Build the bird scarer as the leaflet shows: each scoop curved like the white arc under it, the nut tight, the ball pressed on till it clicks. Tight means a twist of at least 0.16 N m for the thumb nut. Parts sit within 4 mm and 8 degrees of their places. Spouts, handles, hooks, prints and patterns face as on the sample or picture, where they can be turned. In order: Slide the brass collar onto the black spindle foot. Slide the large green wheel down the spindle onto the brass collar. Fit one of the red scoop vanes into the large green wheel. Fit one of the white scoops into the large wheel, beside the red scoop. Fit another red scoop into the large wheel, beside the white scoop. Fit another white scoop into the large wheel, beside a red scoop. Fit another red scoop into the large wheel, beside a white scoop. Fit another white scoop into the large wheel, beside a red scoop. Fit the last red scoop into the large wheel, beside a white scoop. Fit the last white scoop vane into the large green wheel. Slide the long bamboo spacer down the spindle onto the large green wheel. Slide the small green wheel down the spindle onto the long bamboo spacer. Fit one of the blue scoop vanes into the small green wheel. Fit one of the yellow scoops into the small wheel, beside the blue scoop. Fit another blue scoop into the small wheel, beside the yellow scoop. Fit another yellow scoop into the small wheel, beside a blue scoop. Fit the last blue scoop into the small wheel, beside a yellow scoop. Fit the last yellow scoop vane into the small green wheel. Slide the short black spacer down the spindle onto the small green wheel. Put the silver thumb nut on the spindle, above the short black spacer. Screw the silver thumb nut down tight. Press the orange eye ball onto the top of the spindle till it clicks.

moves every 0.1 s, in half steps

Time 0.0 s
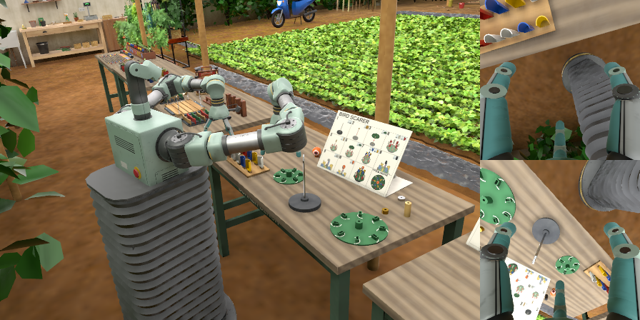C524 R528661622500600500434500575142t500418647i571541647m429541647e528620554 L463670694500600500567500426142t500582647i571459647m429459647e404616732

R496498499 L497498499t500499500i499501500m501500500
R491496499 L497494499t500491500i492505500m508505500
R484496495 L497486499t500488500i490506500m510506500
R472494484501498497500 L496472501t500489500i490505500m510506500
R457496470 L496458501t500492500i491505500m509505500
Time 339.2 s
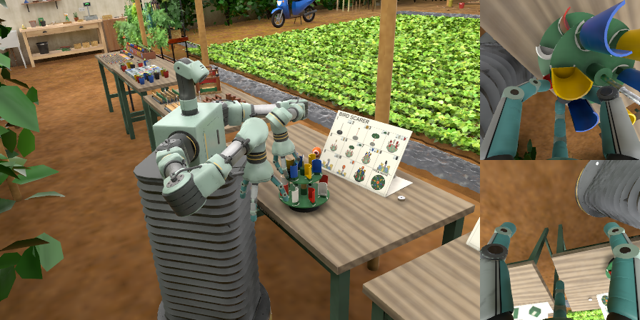C524 R501664527501600500531500595142t500418647i571541647m429541647e451626482 L532691629512599500594488531033t500524647i522487647m480489647e551645693

Lt500495500i496503500m505503500
Lt500495500i495502500m505503500
Lt500495500i495502500m505503500
Lt500497500i495502500m503501500
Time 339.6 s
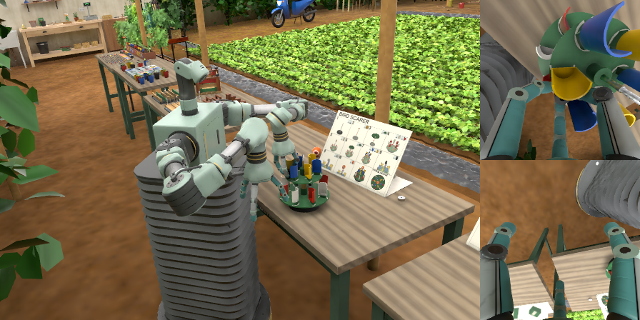C524 R501664527501600500531500595142t500418647i571541647m429541647e451626482 L532691629512599500594488531022t500519647i517490647m484490648e551645693

Lt500501500i496503500m500500499
Li496503500
Li495503500
Lt500498499i499501499m502502499
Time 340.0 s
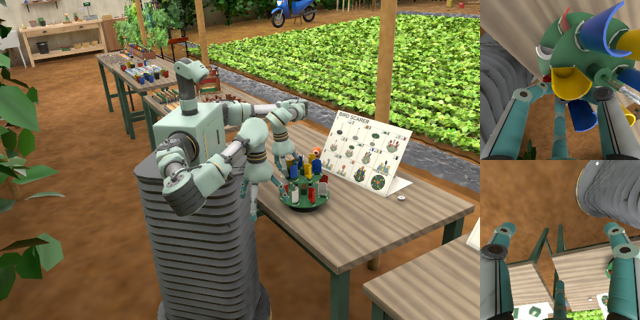C524 R501664527501600500531500595142t500418647i571541647m429541647e451626482 L532691629512599500594488531021t500521647i513493647m484490647e551645693

Lt500492497i494503496m508505496
Lt500489496i490506494m513507494
Lt500489496i489506494m512507494
hold
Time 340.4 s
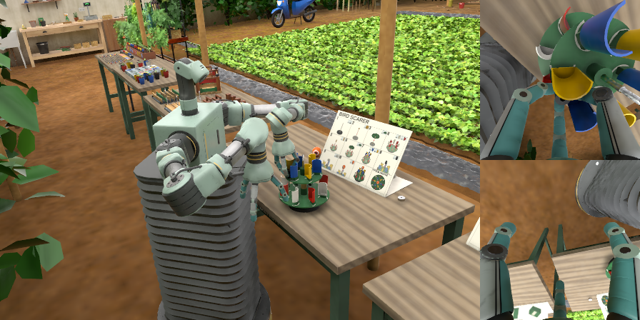C524 R501664527501600500531500595142t500418647i571541647m429541647e451626482 L532691629512599500594488531018t500519647i512493646m486490646e551645693

Lt500491496
Lm510508495
hold
hold
L499488503t500489495i488508493m513510493
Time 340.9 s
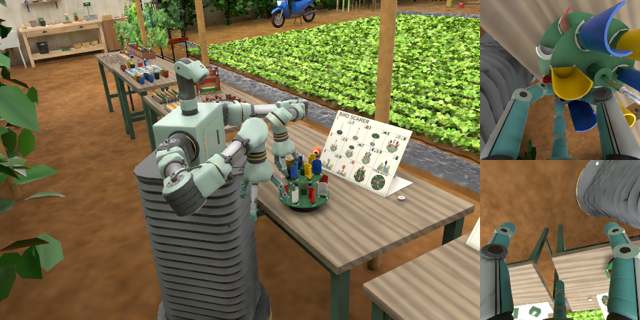C524 R501664527501600500531500595142t500418647i571541647m429541647e451626482 L532691629512599500594489531018t500519646i512492646m486491646e551645693

L499480503
L499468503
L499460503
L499446503t500488495
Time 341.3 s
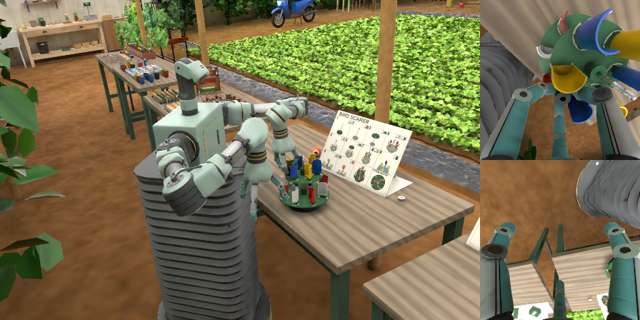C524 R501664527501600500531500595142t500418647i571541647m429541647e451626482 L532687629512599500594489531017t500519647i512493646m486491646e551642693

L498434501
L498424501
L499418503
L508416504500502500500
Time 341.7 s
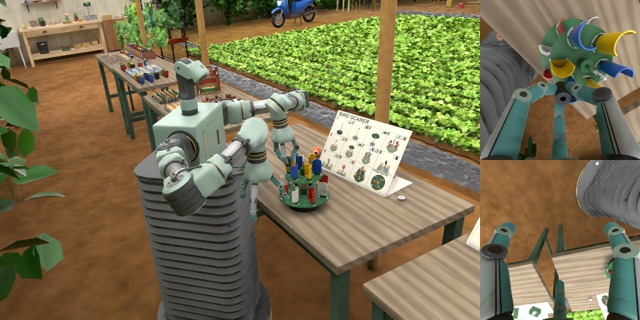C524 R501664527501600500531500595142t500418647i571541647m429541647e451626482 L532676629512599499594488531017t500519647i512493646m486491646e551634692

L518418509500506500500
L533428512500512500500
L548440518500516500500
L561460520499516498500
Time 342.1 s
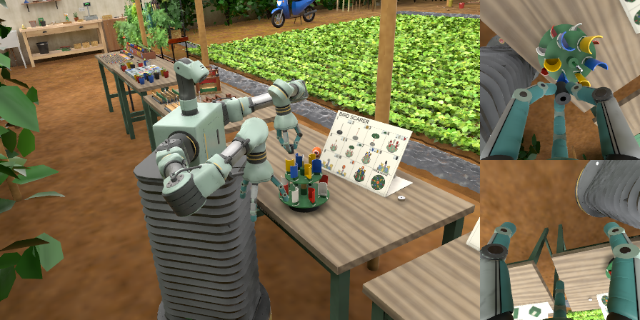C524 R501664527501600500531500595142t500418647i571541647m429541647e451626482 L537663631512599499596489526017t500519647i512493646m486491646e550624695

L566478521499514498500
L556492517
L540500514
L522500510
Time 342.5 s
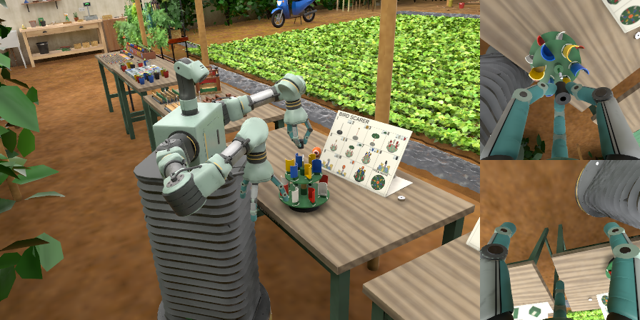C524 R501664527501600500531500595142t500418647i571541647m429541647e451626482 L547661633512599498597488520017t500519647i512493646m486491646e548622701

hold
L501498502m512511492
hold
hold
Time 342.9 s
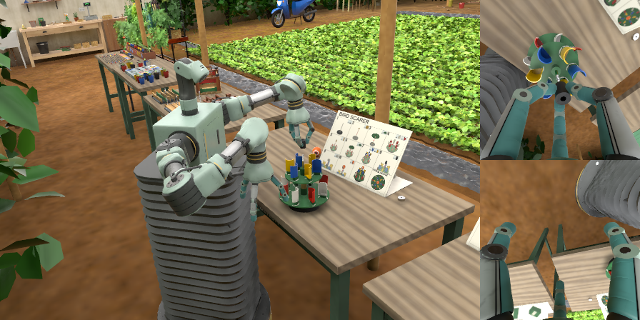C524 R501664527501600500531500595142t500418647i571541647m429541647e451626482 L548661634513599498597488520017t500519647i512493646m486491646e547622702

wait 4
L496498501
hold
Lt500488494i489508493
L498498501
hold
hold
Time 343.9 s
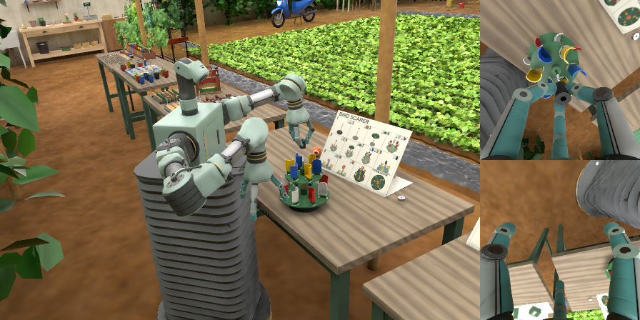C524 R501664527501600500531500595142t500418647i571541647m429541647e451626482 L548661634513599498597488520017t500519646i512493646m486491646e547622702

L498506501499500503500
L498516501497500503500
L498528501497500505500
L499534503
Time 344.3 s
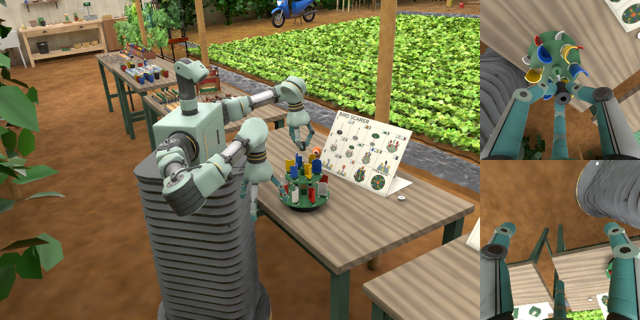C524 R501664527501600500531500595142t500418647i571541647m429541647e451626482 L548664633511599497597490520017t500519646i512493646m486491646e548624702

L499532503
L499526503
L498518501e504526499
L496514501e503522497
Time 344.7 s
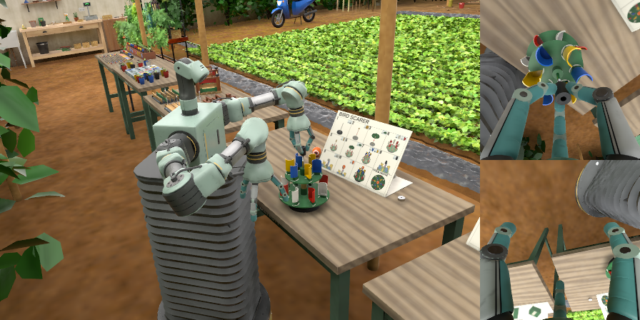C524 R501664527501600500531500595142t500418647i571541647m429541647e451626482 L548669633510599497597490520017t500519646i512493646m486491646e548628703

L496508501t500487494i490508494e502514499
hold
hold
hold
hold
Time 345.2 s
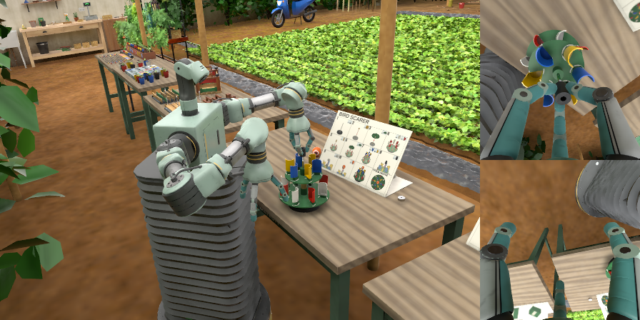C524 R501664527501600500531500595142t500418647i571541647m429541647e451626482 L548670633510599497597490520017t500519646i512493646m486491646e548630703

L498506501
L498514501
L498524501
L499528503
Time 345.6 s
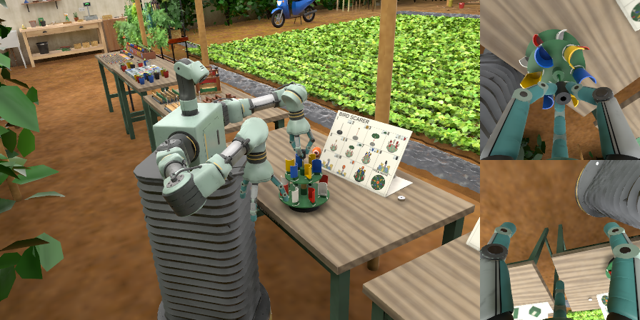C524 R501664527501600500531500595142t500418647i571541647m429541647e451626482 L548673633510599497598490520017t500519646i512493646m486491646e548631703

L499530503
L499530503
L498528501497500499500
L498526501
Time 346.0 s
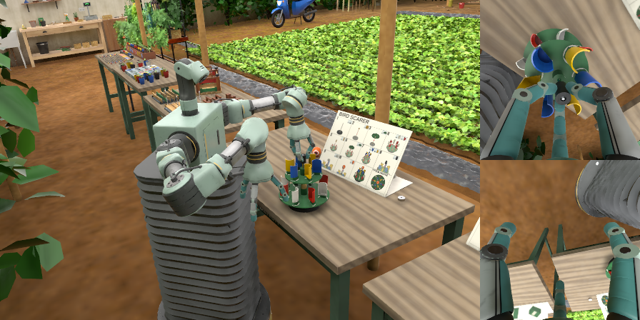C524 R501664527501600500531500595142t500418647i571541647m429541647e451626482 L548678633511599496597490520017t500519646i512493646m486491646e548635703

L498526501
L498526501500500500500
L499524503
L499520503
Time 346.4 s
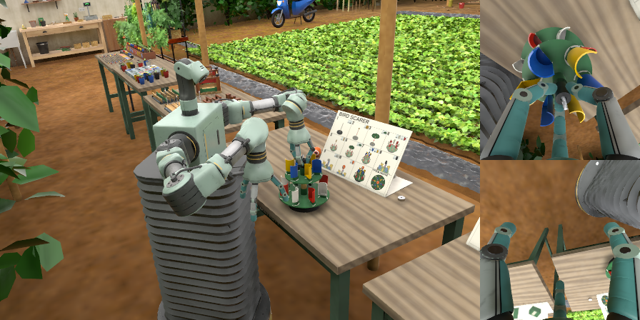C524 R501664527501600500531500595142t500418647i571541647m429541647e451626482 L548683633511599496597490520017t500519646i512493646m486491646e548638704

L499512503
hold
hold
hold
Lt500490496i492505496m509509495
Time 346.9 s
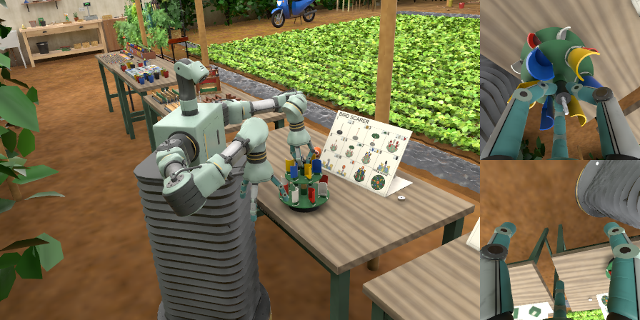C524 R501664527501600500531500595142t500418647i571541647m429541647e451626482 L548684633511599496597490520017t500519646i512493646m486491646e548639704

Lt500497499i497502499m503503499
Lt500501500i501500500m499500500
Lt500502500i502499500m498499500
Lt500503500i503498500m497498500
hold
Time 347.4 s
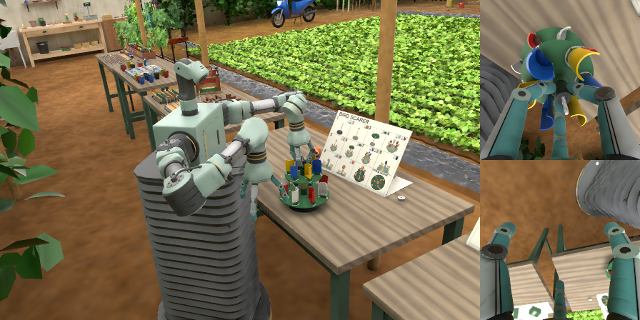C524 R501664527501600500531500595142t500418647i571541647m429541647e451626482 L548684633511599496597490520023t500522647i515492646m483490647e548639704

L498498501
Lt500500499i504498500m498499500
L498496501t500499500
L498488501i503498500
L498476501
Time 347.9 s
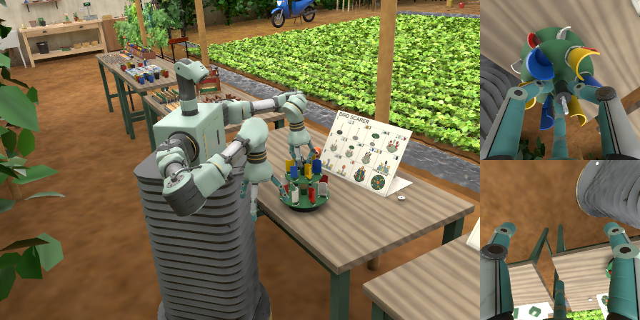C524 R501664527501600500531500595142t500418647i571541647m429541647e451626482 L548684633511599496597490520028t500522647i519490646m481489647e548639704

L496458501
L499444503
L503438503
L509438503
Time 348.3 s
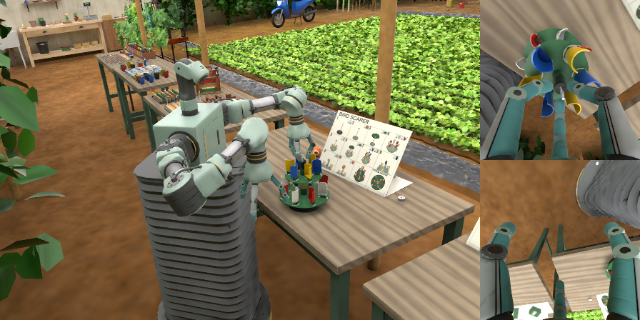C524 R501664527501600500531500595142t500418647i571541647m429541647e451626482 L548676633511599496597490520028t500522647i519489646m481489647e548634703

L529448505
L551460507501500502500
L582478511501500504500
L604494514502500506500
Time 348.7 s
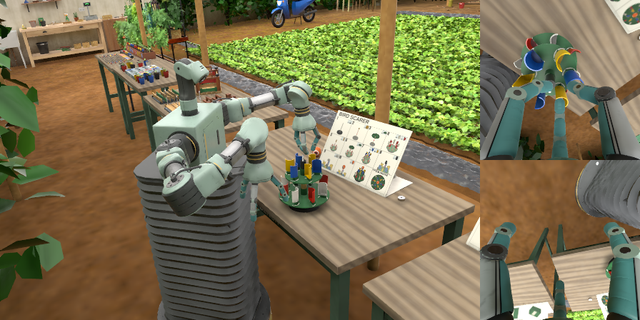C524 R501664527501600500531500595142t500418647i571541647m429541647e451626482 L556669634510599497598491520028t500522647i519489646m481489647e548628704

L612510522502500506500
L608524528502500506500
L588536538
L566548548503500503500
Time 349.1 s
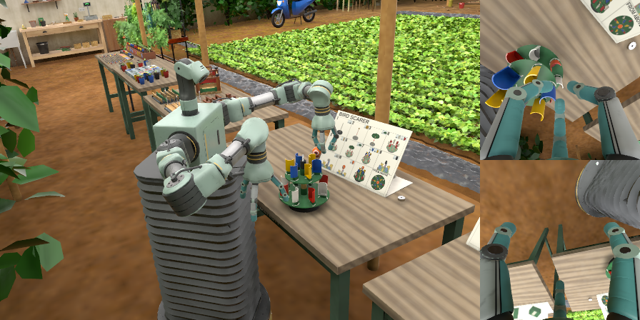C524 R501664527501600500531500595142t500418647i571541647m429541647e451626482 L574672638505600498598495520028t500522647i519489646m481489647e547628704

L537562562503500503500
L515574573
L500584584501500504500
L495586588502500506500
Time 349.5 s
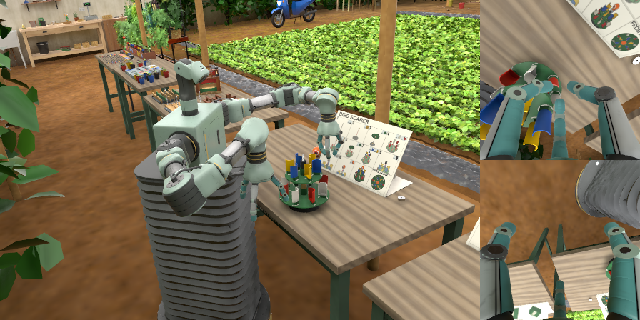C524 R501664527501600500531500595142t500418647i571541647m429541647e451626482 L579684649503600499598497520028t500522647i519489646m481489647e545635712

L500580584502500506500
L507568573
L514548554501500502500
L514528535
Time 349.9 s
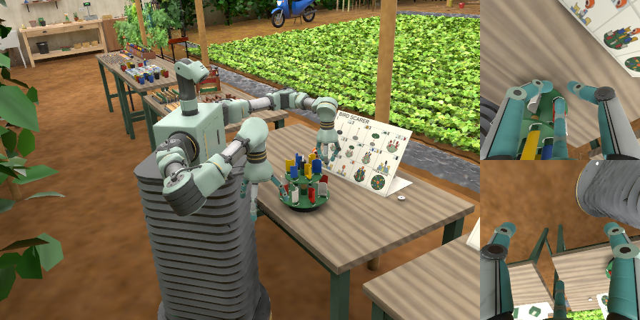C524 R501664527501600500531500595142t500418647i571541647m429541647e451626482 L580697662500600500598500520028t500522647i519489646m481489647e540641721

L510512518
hold
hold
hold
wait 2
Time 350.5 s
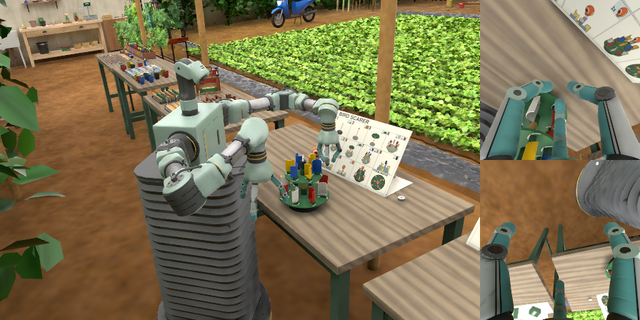C524 R501664527501600500531500595142t500418647i571541647m429541647e451626482 L581699664500600500598500520028t500522647i519489646m481489647e539642722

L497496499
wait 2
B502498500
B507493500
B516484500
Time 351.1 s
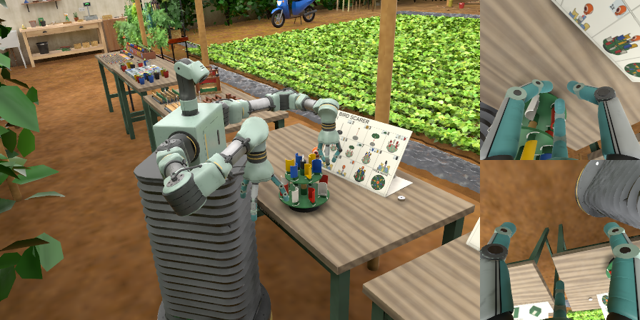C524 R502664526501600499531501595142t500418647i571541647m429541647e452626481 L582698663501600499598500520028t500522647i519489646m481489647e540642720

B524475500
B532467500
B539461500
L499496496 B544455500
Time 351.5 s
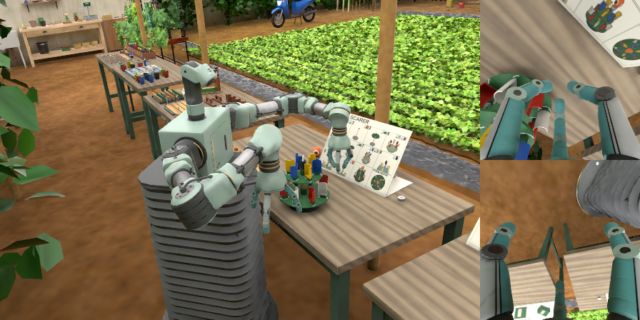C524 R511664508501600500531500595142t500418647i571541647m429541647e459626466 L591699645500600500598500520028t500522647i519489646m481489647e548642704

B547452500
B549450500
B550450500
B548451500
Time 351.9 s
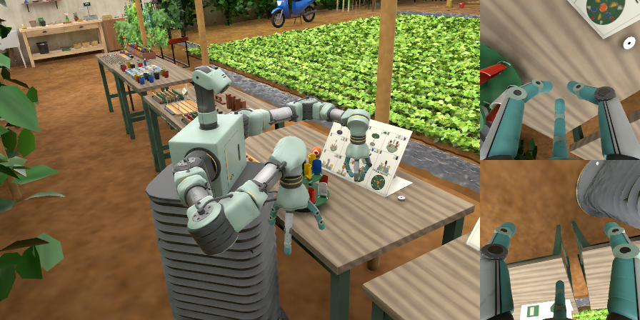C524 R523664483501600500530500595142t500418647i571541647m429541647e472626441 L604699620500600500598500520028t500522647i519489646m481489647e560642680

B545454501
B541458500
B535464500
B528471500
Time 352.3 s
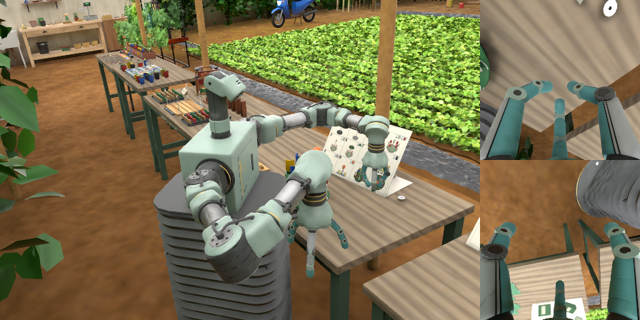C524 R534665462500600500531500595142t500418647i571541647m429541647e482626419 L614698599500600500598500520028t500522647i519489646m481489647e571642659

B520479500
B512488500
hold
hold
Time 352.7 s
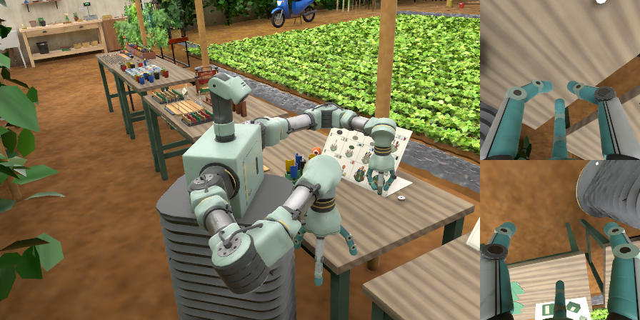C524 R536664457501600500530500595142t500418647i571541647m429541647e486626412 L616698594500600500598500520028t500522647i519489646m481489647e574642652

hold
hold
hold
hold
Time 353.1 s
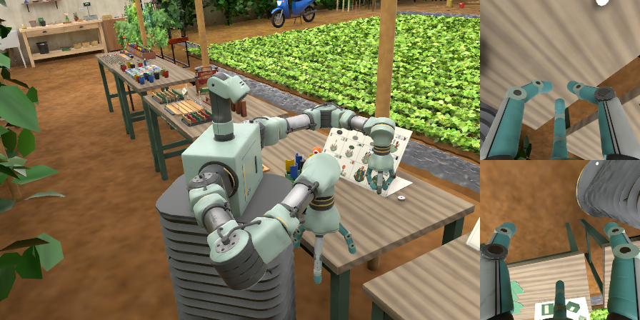C524 R536664457501600500530500595142t500418647i571541647m429541647e486626412 L616699594500600500598500520028t500522647i519489646m481489647e574642652

hold
hold
hold
hold
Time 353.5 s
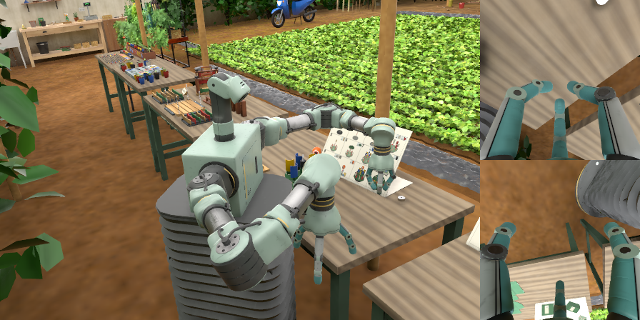C524 R536664457501600500530500595142t500418647i571541647m429541647e486626412 L616698594500600500598500520028t500522647i519489646m481489647e574642651

hold
hold
L504498507
L514500517t500504500i503498500m496498500
L530500532500504500500t500509500i508495500m492496500
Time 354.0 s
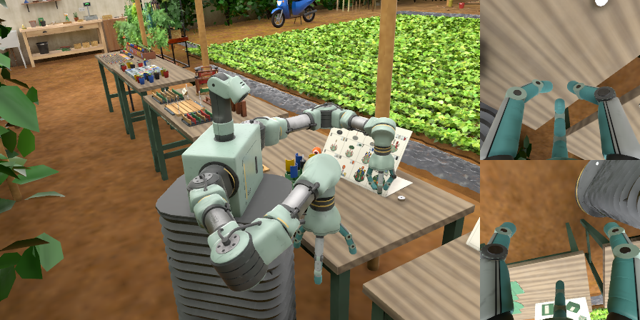C524 R536664457501600500530500595142t500418647i571541647m429541647e486626412 L617699595500600500598500520029t500523647i520489646m481488647e574642652

L543502543500510500500
L549500547500524500500i505497500
L546498544500534500500
L540494539500544500500
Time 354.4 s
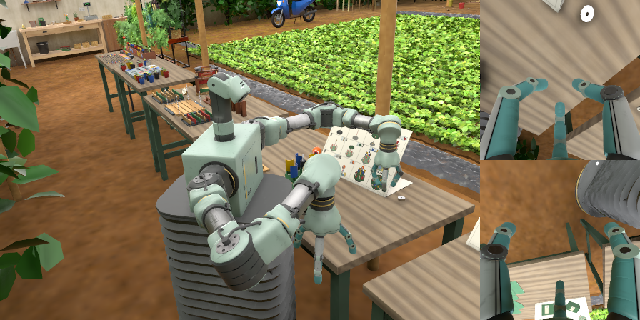C524 R536664457501600500530500595142t500418647i571541647m429541647e486626412 L625699602500600500600500509046t500531647i526485646m473485647e574640652

L537490536499546498500
L535490535499546498500
L535488537501546497500
L535486537502546499500
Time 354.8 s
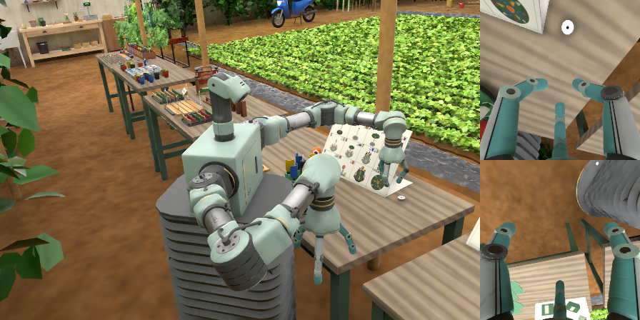C524 R536664457501600500530500595142t500418647i571541647m429541647e486626412 L631698608500600500598500482046t500531647i527485646m473485647e575638651

L536484534502548499500
L536482534500546500500
L536482534500546500500
L535482535500546500500
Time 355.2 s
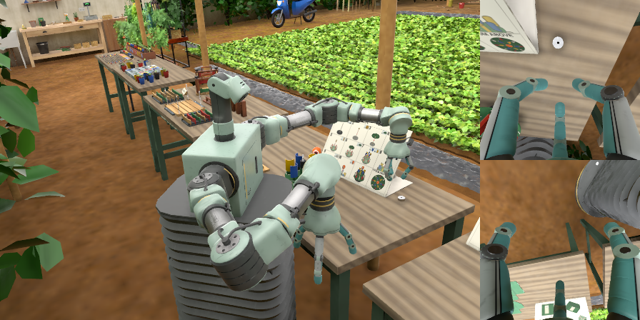C524 R536664457501600500530500595142t500418647i571541647m429541647e486626412 L638696614500600500590500457046t500531647i527485646m473485647e576636649

L535484535500548500500
L534490533499548498500
L536496534499546498500
L533510531501546497500
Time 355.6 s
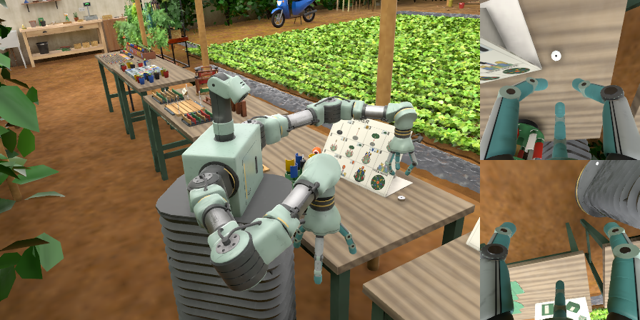C524 R536664457501600499530500595142t500418647i571541647m429541647e486626412 L644694620500600499575500434046t500531647i527485646m473485647e578634646

L528522529502546499500
L520536523502546499500
L516546518500544500500
L513564515500536500500
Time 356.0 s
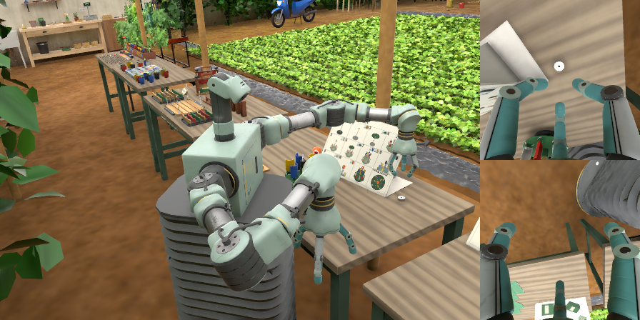C524 R536664457501600500530500595142t500418647i571541647m429541647e486626412 L649700624500600500555500416046t500531647i527485646m473485647e580636641

L511582513500526500500
L508590510
L504588507
L501568502
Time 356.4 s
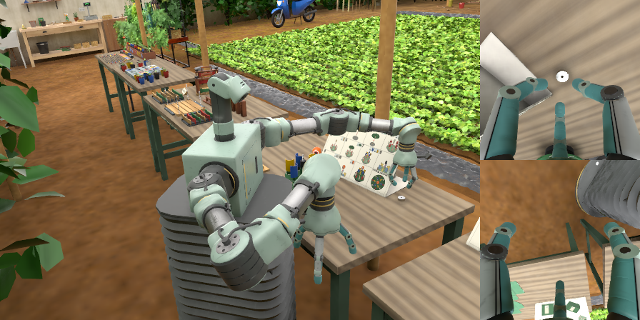C524 R536664457501600499530500595142t500418647i571541647m429541647e486626412 L651714626499600500545500411046t500531647i527485646m473485647e582644637

L498548501
hold
L496508499
hold
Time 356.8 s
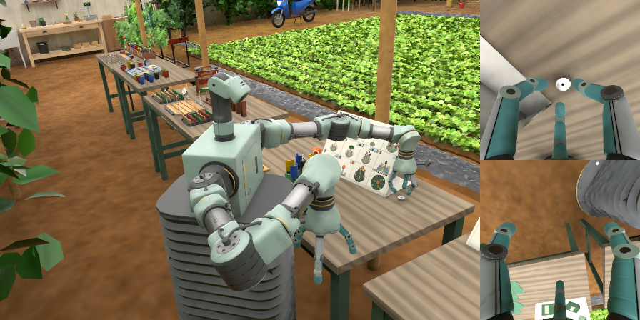C524 R536664457501600499530500595142t500418647i571541647m429541647e486626412 L651721626500600500545500411046t500531647i527485646m473485647e582648635

hold
hold
L492504496
L491514492
L489530493
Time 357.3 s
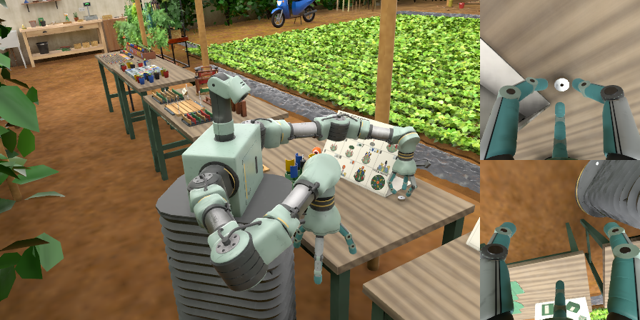C524 R536664457501600500530500595142t500418647i571541647m429541647e486626412 L651722626500600500545500411046t500531647i527485646m473485647e582649635

L492538494t500495500i497502500m504502500
L494538496t500494500i496502500
L495530497t500494500i496502500m504503500
L496518499t500494500i496502500m505503500
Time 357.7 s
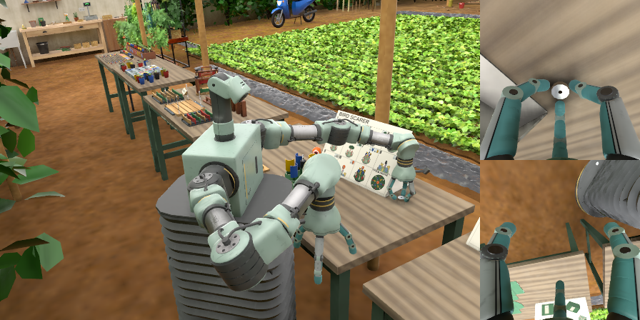C524 R536664457501600500530500595142t500418647i571541647m429541647e486626412 L650729625500600500545500411036t500525647i523487646m477487647e582652634

Lt500494500i496502500
Lt500494500i496502500m505502500
Lt500494500i496503500m505503500
Lt500494500i496503500m505503500
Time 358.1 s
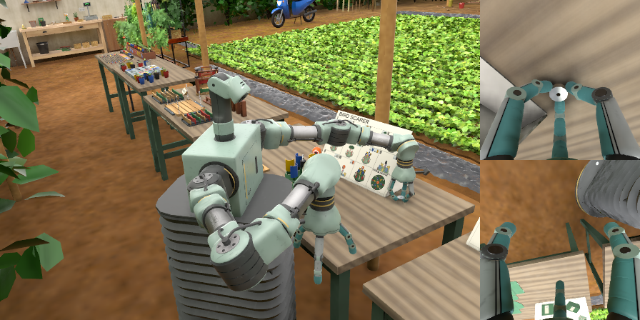C524 R536664457501600500530500595142t500418647i571541647m429541647e486626412 L650730625500600500545500411026t500519647i519489647m481489647e582653633

Lt500498499i500501500m501501499
Lt500493496i492505496m508505495
Lt500487493i484509492m516510491
Lt500483491i479512488m521513488
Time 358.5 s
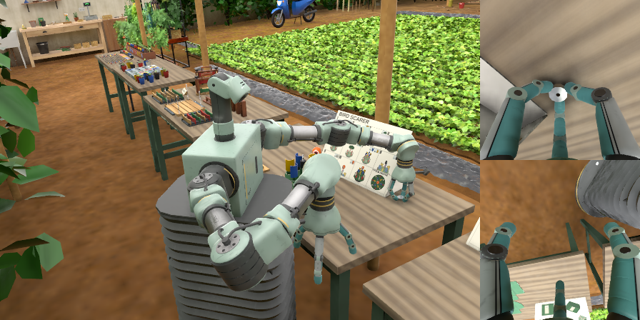C524 R536664457501600500530500595142t500418647i571541647m429541647e486626412 L650730625500600500545500411023t500517646i518489646m483490646e582653633

hold
Lm520511489
hold
L494496500
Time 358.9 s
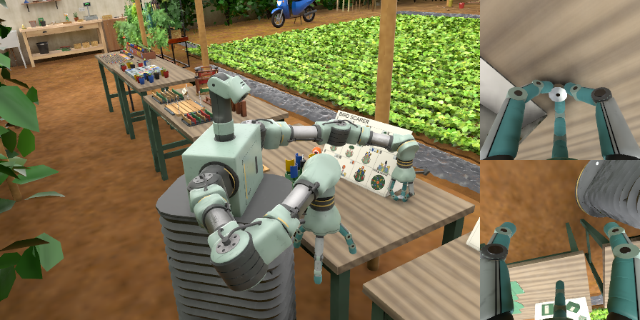C524 R536664457501600500530500595142t500418647i571541647m429541647e486626412 L650730625500600500545500411023t500517646i518489646m483490646e582653633

hold
hold
hold
L496484499
L496470499
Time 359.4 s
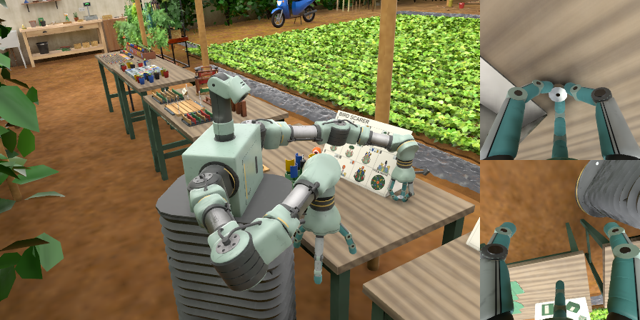C524 R536664457501600499530500595142t500418647i571541647m429541647e486626412 L650729625500600500545500411023t500517646i518489646m483490646e582653634

L493440498
L491416497
L481398494
L473396488
